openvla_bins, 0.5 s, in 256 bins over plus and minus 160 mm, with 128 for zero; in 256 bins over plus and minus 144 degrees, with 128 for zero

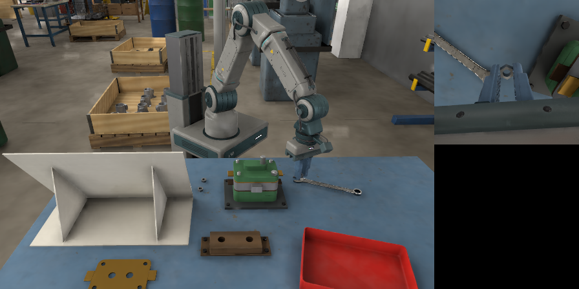R 265 91 954, 1 86 51, -91 22 -36, 16. Base. Camera 635, -1 -86 -51

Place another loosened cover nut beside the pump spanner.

134 163 148 128 143 137 0 128 128 128
